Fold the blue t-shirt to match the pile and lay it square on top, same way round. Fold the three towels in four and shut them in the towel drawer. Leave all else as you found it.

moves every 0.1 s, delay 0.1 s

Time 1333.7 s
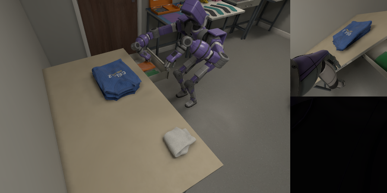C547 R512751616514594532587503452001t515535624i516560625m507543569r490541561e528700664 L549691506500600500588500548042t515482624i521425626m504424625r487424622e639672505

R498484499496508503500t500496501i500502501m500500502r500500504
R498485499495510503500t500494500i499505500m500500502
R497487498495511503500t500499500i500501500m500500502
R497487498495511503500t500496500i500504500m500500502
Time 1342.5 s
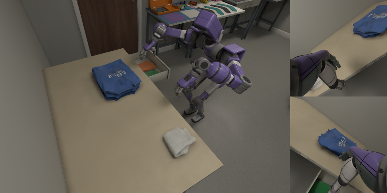C547 R510691538500600500412500453096t515488623i521602625m504606625r488607621e540672622 L561691439500600500588500548042t515482624i521425626m504424625r487424622e650672439

B514542500
B514541500
B514541500
B513539500
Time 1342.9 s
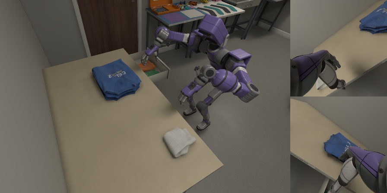C547 R514691520500600500412500453096t515488623i521602625m504606625r488607621e543672604 L564691421500600500588500548042t515482624i521425626m504424625r487424622e653672421

B513539500
B512536500
B511534500
B511533500
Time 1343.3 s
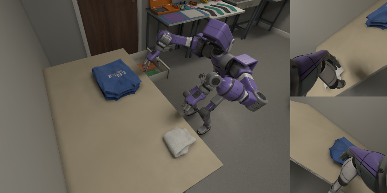C547 R516691504500600500412500453096t515488623i521602625m504606625r488607621e546672587 L567691405500600500588500548042t515482624i521425626m504424625r487424622e656672405

B511532500
B510530500
B509527500
B508525499
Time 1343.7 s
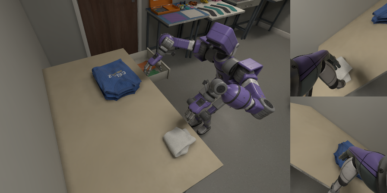C547 R518691492500600500412500453096t515488623i521602625m504606625r488607621e548672574 L569691393500600500588500548042t515482624i521425626m504424625r487424622e659672392

B507523499
B507520500
B506517501
B505515500
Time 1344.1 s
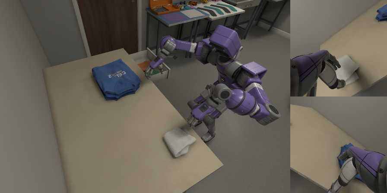C547 R520691483500600500412500453096t515488623i521602625m504606625r488607621e550672564 L571691383500600500588500548042t515482624i521425626m504424625r487424622e660672382

B504512500
B503509500
B502506500
hold
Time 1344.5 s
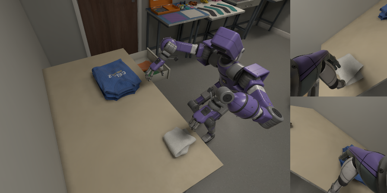C547 R521691477500600500412500453096t515488623i521602625m504606625r488607621e551672559 L571691378500600500588500548042t515482624i521425626m504424625r487424622e661672376

hold
hold
hold
hold
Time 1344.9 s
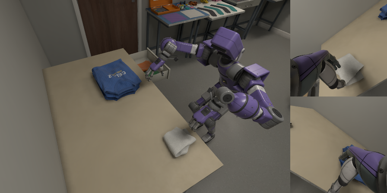C547 R521691477500600500412500453096t515488623i521602625m504606625r488607621e551672558 L571691377500600500588500548042t515482624i521425626m504424625r487424622e661672376

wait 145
L498500500499498500500
L497500501499495501500t500501500i500499500
L495500502498492502500
L493500502497490502500t500502500i500498500m500498500r500498500
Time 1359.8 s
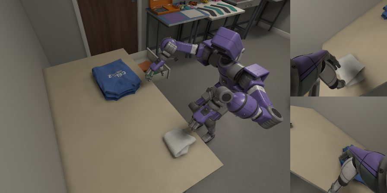C547 R521691477500600500412500453096t515488623i521602625m504606625r488607621e551672558 L571691378499600499586501552042t515482624i521425626m504424625r487424622e660672376

L490500503497487502500
L489500503496484503500t500502500i500498500m500498500r500498500
L488501504496483503500
L488501504495483503500t500502500i500498500m500498500r500498500
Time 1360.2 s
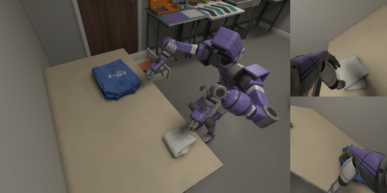C547 R521691477500600500412500453096t515488623i521602625m504606625r488607621e551672558 L567691378496600493574507567046t515484624i521423626m504422625r487422622e655672377

L488501503495483503500t500502500
L488501503495483503500t500502500i500498500m500498500r500498500
L488501504496482504500t500502500i500498500e476496509
L488501504496483503500t500502500i500498500m500498500r500498500e476495510
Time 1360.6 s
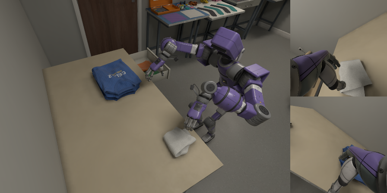C547 R521691477500600500412500453096t515488623i521602625m504606625r488607621e551672558 L562691379494599486555515582050t515486624i521421626m504420625r487420622e646671380

L488501503495483503500t500502500i500498500e476496511
L488501503495483503500t500502500i500498500m500498500r500498500
L488502504496483503500t500502500r500498500
L487502505496483503500i500498500m500498500e474493516
